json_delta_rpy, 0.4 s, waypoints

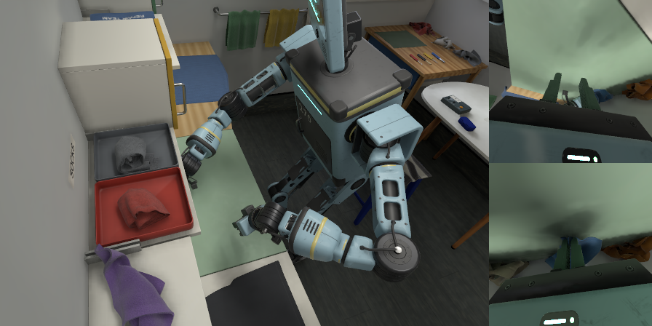R 706 -22 17, 67 11 -73, -15 99 1, 5. L 453 220 136, 18 -51 -84, 94 33 0, 35. Base. Camera 697 667 1012, -30 -59 -75, -93 35 10

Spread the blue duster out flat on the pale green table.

{"right": {"position": {"x": -7.2, "y": -1.3, "z": -1.4}, "rotation": {"roll": -0.1, "pitch": 0.4, "yaw": 0.2}, "grip": 0.00}, "left": {"position": {"x": 0.5, "y": 0.0, "z": -0.3}}}
